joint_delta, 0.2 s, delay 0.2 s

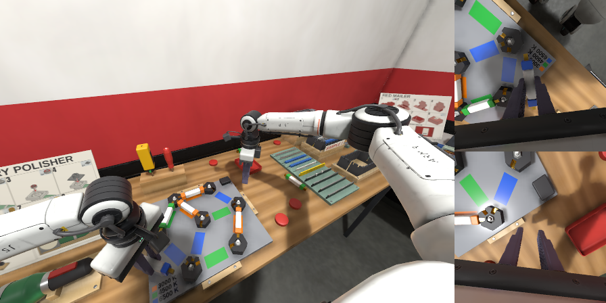R joints 96 46 -107 78 -83 78 -18, 542 -316 83, 1 0 -100, 76 -65 0, 31. L joints 83 27 -89 113 -99 91 -44, 377 67 85, 3 1 -100, -76 65 -1, 19. Torso joints 397. Base. Head -26 34. Camera 149 -39 544, 74 -36 -56, -43 -90 0

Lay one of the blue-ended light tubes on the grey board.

R504613499496491513542500 L499414482394486483329490 B500500500
